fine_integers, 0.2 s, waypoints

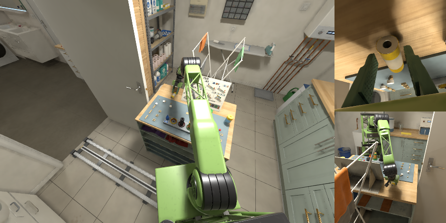R 1017 -41 867, -39 31 -87, -63 -78 0, 44. Base. Head -8 50. Camera 16 184 1759, 64 -9 -77, -14 -99 0
101739,-4145,86741,-27146,9633,7246,4438,0,0,0,-1387,8716

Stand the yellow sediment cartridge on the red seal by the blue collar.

101015,-3539,85041,-27144,9645,7231,4437,-10,-13,0,-1365,8718
